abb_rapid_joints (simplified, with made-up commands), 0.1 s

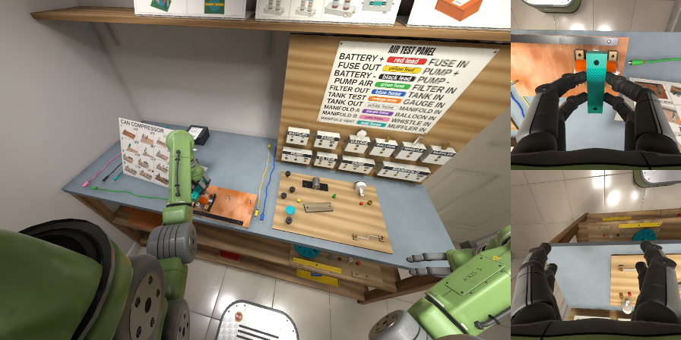R joints 47 -24 81 63 117 152 -18, 358 -493 148, 8 -9 -99, 4 100 -9, 126, tips 18 -74 147, 18 74 147, -18 74 147, -18 -74 147. L joints 21 -8 78 44 60 -148 -51, 494 358 127, 0 0 -100, 1 100 0, 21, tips 19 18 146, 18 -19 146, -18 -19 146, -18 18 146. Torso joints 759. Base. Camera 110 17 744, 65 15 -74, 23 -97 0
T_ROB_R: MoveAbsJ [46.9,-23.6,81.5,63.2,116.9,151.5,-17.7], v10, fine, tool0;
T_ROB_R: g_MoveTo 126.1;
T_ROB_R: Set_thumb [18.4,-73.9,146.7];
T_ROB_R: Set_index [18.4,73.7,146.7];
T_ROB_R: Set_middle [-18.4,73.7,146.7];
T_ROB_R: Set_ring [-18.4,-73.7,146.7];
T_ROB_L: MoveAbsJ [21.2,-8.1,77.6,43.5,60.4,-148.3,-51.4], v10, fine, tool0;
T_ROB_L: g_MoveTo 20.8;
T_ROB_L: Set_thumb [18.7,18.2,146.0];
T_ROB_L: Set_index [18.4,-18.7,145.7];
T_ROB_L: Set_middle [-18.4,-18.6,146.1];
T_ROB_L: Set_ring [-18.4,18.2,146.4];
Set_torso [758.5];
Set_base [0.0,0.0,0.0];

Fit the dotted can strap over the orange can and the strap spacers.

T_ROB_R: MoveAbsJ [46.9,-23.6,81.6,63.1,116.8,151.6,-17.8], v10, fine, tool0;
T_ROB_R: Set_thumb [18.4,-73.8,146.7];
T_ROB_R: Set_index [18.4,73.6,146.7];
T_ROB_R: Set_middle [-18.4,73.6,146.7];
T_ROB_R: Set_ring [-18.4,-73.6,146.7];
T_ROB_L: MoveAbsJ [21.3,-8.2,77.0,44.0,59.5,-147.3,-52.3], v30, fine, tool0;
T_ROB_L: g_MoveTo 6.3;
T_ROB_L: Set_thumb [18.7,7.7,142.4];
T_ROB_L: Set_index [18.4,-4.3,139.9];
T_ROB_L: Set_middle [-18.4,-2.5,140.8];
T_ROB_L: Set_ring [-18.4,3.1,140.2];
Set_base [0.0,-0.1,0.0];
